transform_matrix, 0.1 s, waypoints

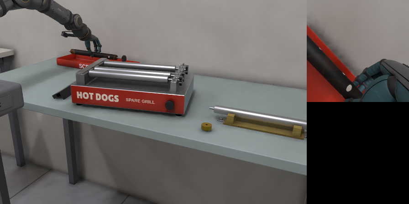R 741 40 69, 21 -2 -98, 98 -5 21, 19, tips 13 23 104, 18 55 105, 4 55 105. Base. Camera -468 -838 398, 84 39 -36, 43 -90 1
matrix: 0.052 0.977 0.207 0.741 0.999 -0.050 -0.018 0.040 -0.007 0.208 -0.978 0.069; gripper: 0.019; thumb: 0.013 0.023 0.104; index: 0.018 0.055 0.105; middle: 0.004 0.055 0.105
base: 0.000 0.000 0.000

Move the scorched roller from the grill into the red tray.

matrix: 0.044 0.978 0.205 0.740 0.999 -0.043 -0.012 0.041 -0.003 0.206 -0.979 0.066; gripper: 0.004; thumb: 0.015 0.044 0.097; index: 0.017 0.041 0.100; middle: 0.004 0.049 0.103
base: 0.000 0.001 0.000
